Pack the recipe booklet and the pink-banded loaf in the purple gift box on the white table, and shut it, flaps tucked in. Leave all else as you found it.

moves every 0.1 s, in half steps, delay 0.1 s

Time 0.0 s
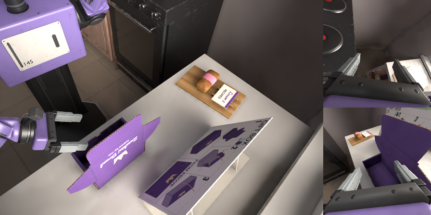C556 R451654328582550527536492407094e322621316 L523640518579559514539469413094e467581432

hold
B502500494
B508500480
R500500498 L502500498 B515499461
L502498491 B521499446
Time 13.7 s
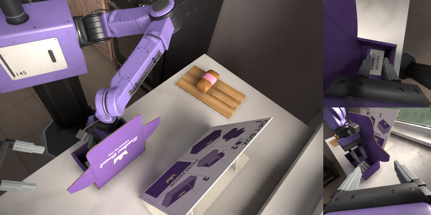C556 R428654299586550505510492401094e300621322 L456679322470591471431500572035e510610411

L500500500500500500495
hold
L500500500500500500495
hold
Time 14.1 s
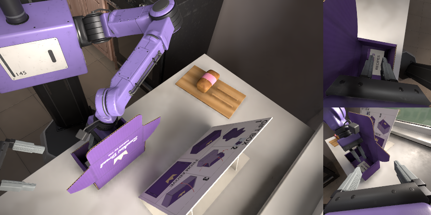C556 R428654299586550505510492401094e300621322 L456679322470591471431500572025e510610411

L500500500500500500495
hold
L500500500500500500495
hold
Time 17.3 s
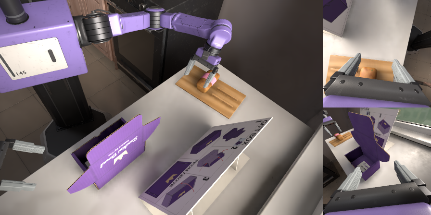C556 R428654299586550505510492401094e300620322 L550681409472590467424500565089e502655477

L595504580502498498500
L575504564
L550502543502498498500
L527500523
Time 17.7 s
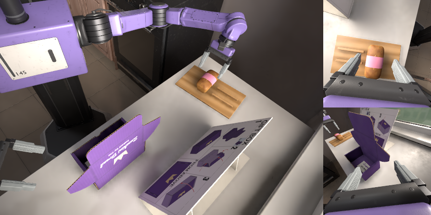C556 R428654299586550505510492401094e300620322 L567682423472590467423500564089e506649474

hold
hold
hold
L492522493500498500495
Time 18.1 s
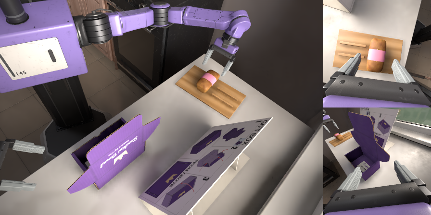C556 R428654299586550505510492401094e300620322 L570682426473591467423500564089e507647472

L485546487
L477570478500498500495
L474578475
L476574474500500500496
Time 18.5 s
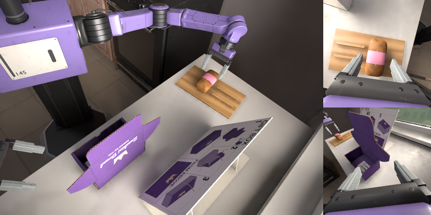C556 R428654299586550505510492401094e300620322 L568689424473591467423500563079e506650474

L481562477
L486546482
L489534488
L494520493
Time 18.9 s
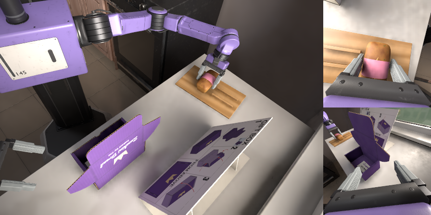C556 R428654299586550505510492401094e300620322 L564700420473591468423500563075e504655475

hold
hold
hold
L500498500500500500497
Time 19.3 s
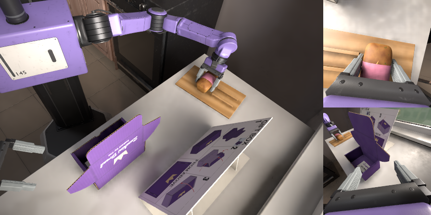C556 R428654299586550505510492401094e300620322 L564703419473591467423500563075e503656475

L500498500500500500496
L500500500500500500497
hold
L498500500500500500497
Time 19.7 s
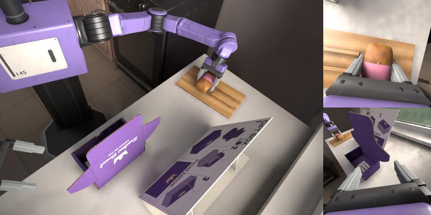C556 R428654299586550505510492401094e300620322 L564703419473591467423500563069e503656475

hold
hold
L500500500500500500497
hold
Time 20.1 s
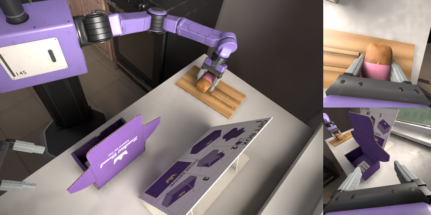C556 R428654299586550505510492401094e300620322 L564703419473591467423500563067e503656475

hold
L500496500500500500497
L500474500
L500448500
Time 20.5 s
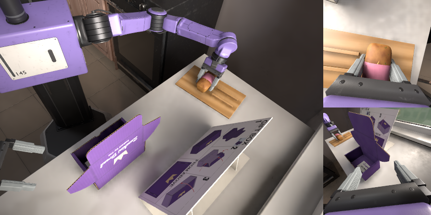C556 R428654299586550505510492401094e300620322 L564703419473591467423500563064e503656475

L492416493
L480400484500500500497
L455406462500502500496
L433424443500504500508
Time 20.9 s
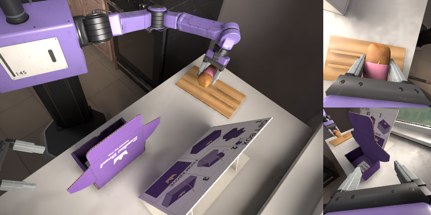C556 R428654299586550505510492401094e300620322 L562689418474591467422500563062e504653475

L413452426
L401470417498504502508
L394484412498504502500e493534497
L391488410498506502500
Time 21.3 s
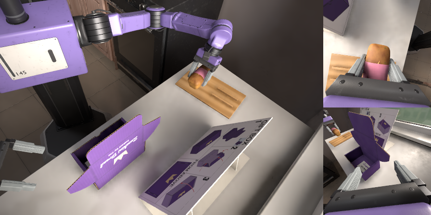C556 R428654299586550505510492401094e300620322 L547680405473591468424500565061e502655477

L393488410
L393488410500506500500
L393488410
L393490410498504500500
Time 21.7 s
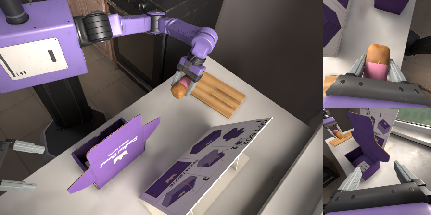C556 R428654299586550505510492401094e300621322 L528679389472591469426500567061e503659474

L393490408498504502500
L395492408498506502500
L396494405
L398496403498504500500
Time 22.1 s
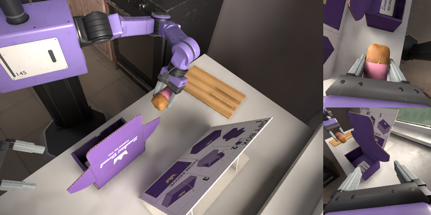C556 R428654299586550505510492401094e300621322 L510677373471591470428499569061e508657468

L400498403498504500500
L400498403
L402498402496502501500
L402498402496502501500
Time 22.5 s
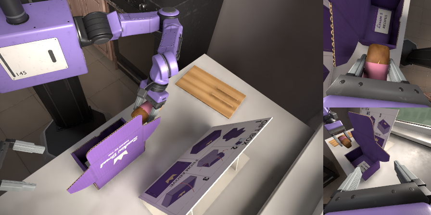C556 R428654299586550505510492401094e300621322 L492677356471591471430500571061e516644456

L402498402
L402498402
L402498402498500502500
L405498408498500502508
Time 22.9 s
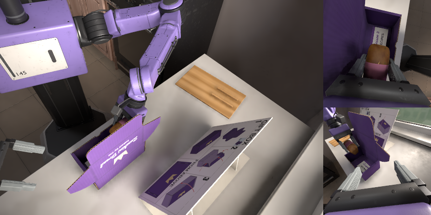C556 R428654299586550505510492401094e300621322 L475677339471591471430500572060e517621437

L423500424
L444500446496500503497
L469500470
L487500486498500500497
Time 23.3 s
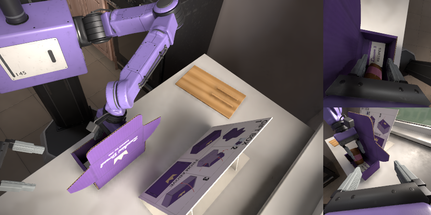C556 R427654299586550505510492401094e300621322 L462677327470591471431500572055e513612419

L497500496498500500500
L500500500498500500497
L500500500
L500500500500498500497
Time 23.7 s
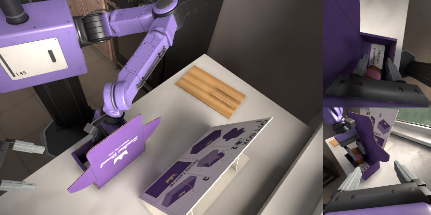C556 R428654299586550505510492401094e300621322 L461677326470591471431500572049e512611417

hold
L500500500500500500497
hold
L500498500500500500497
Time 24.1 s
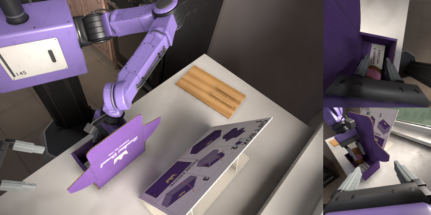C556 R428654299586550505510492401094e300621322 L461677326470591470430500572043e512611417

hold
L500498500500500500497
L500500500
L500500500500500500497
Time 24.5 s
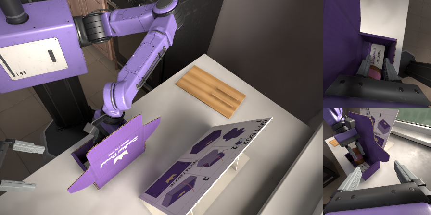C556 R428654299586550505510492401094e300621322 L461677326470591470430500572037e512611417

hold
L500500500500500500497
hold
L500500500500500500497
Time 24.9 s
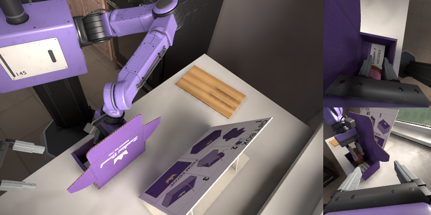C556 R428654299586550505510492401094e300621322 L461677326470591470430500572031e512611417

hold
L500500500500500500497
hold
L500500500500500500497
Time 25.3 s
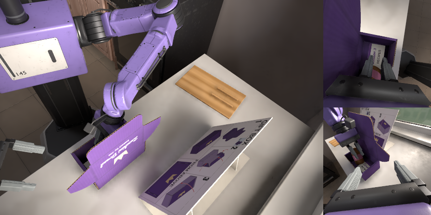C556 R428654299586550505510492401094e300621322 L461677326470591470430500572025e512611417

hold
L500500500500500500497
hold
L500498500500500500497
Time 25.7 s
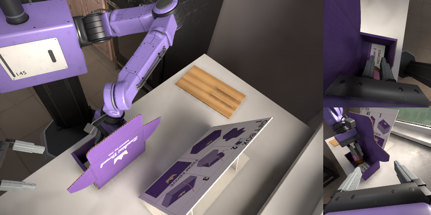C556 R428654299586550505510492401094e300621322 L461677326470591470430500572019e512611417

hold
L500498500500500500497
L498500502
L498500502500500500497
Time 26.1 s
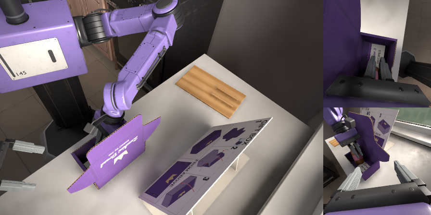C556 R428654299586550505510492401094e300621322 L461677326470591470430500572013e512611417

hold
L500500500500500500497
hold
L502500500500500500540
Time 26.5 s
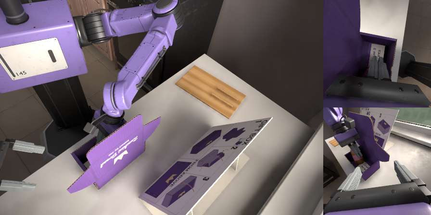C556 R428654299586550505510492401094e300621322 L461677326470591470430500572005e512611417

L505502503507502492540
L508504509513506483540
L512506516522512471539
L517508521533518460500
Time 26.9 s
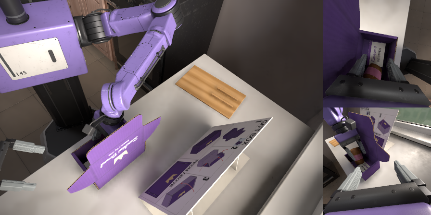C556 R428654299586550505510492401094e300621322 L462677327474593475432501573074e511610416

L521508524539520453500
L524506526540522449500
L526506527542522448500
L526504527542522448500
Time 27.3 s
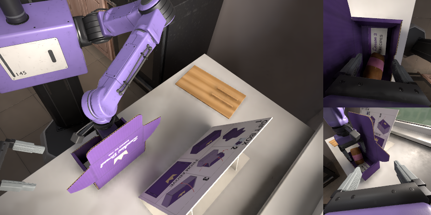C556 R428654299586550505510492401094e300621322 L466679331500600499442501581084e502600406

L528504525540520449500
L525504523537518453500
L520510518527514464500
L515512513518510478500
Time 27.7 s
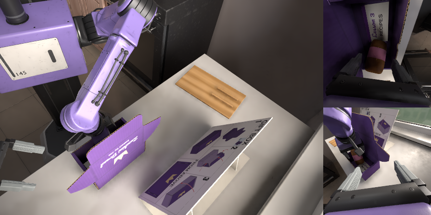C556 R428654299586550505510492401094e300621322 L470680336530593520452497587084e488593394

L510510508
L507506505
hold
hold
